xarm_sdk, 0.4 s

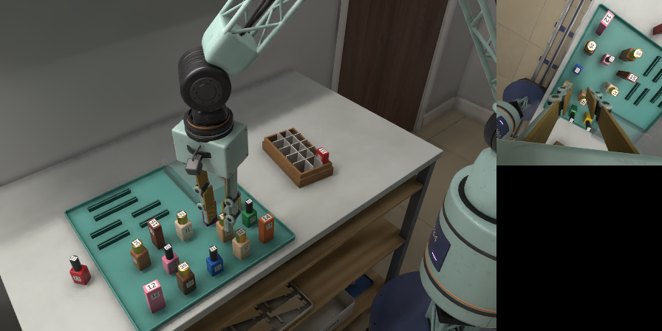R 689 185 132, -1 -2 -100, 93 -38 0, 38. Base. Camera 528 831 827, 11 -76 -64, -99 -13 -2
arm.set_servo_cartesian([688.9, 185.2, 131.7, -179.8, 1.3, 67.9])
arm.set_gripper_position(185)
base.move(0.0, 0.0, 0.0)

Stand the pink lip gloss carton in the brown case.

arm.set_servo_cartesian([760.8, 286.4, 128.0, -180.0, -0.1, 49.9])
